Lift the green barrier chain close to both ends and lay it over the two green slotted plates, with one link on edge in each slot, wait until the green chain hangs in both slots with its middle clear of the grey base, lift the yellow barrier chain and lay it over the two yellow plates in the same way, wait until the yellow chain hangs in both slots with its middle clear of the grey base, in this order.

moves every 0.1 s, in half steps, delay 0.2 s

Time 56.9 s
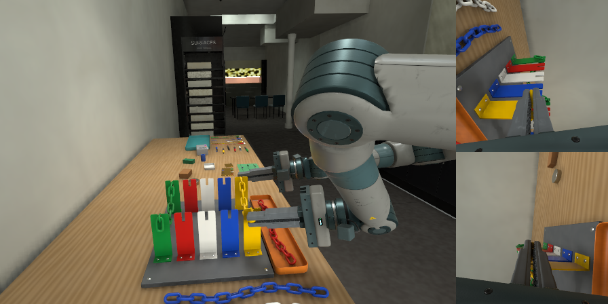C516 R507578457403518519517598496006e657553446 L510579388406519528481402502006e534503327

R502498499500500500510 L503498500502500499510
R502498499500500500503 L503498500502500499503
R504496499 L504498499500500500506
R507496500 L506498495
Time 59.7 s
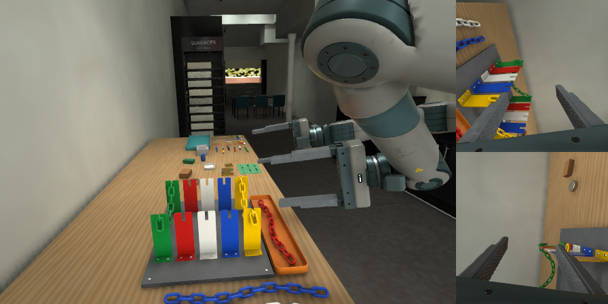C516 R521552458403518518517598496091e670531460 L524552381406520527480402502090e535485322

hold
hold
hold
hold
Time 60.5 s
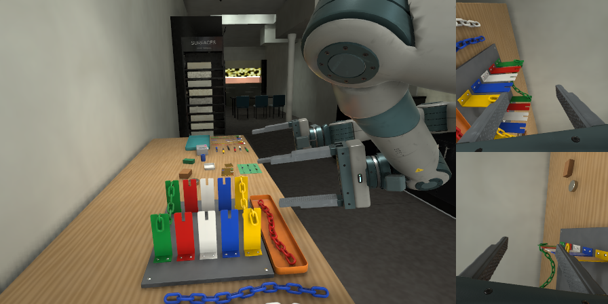C516 R521552458403518518517598496091e670531460 L524552381406520527480402502090e535485322

hold
hold
hold
hold
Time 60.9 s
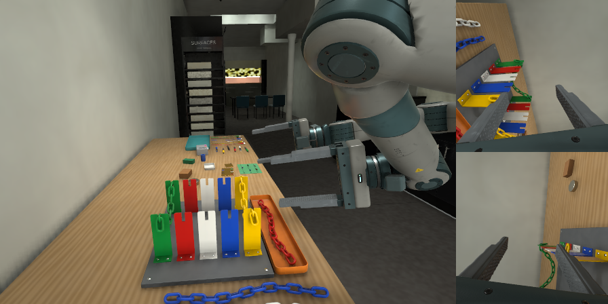C516 R521552458403518518517598496091e670531460 L524552381406520527480402502090e535485322

done
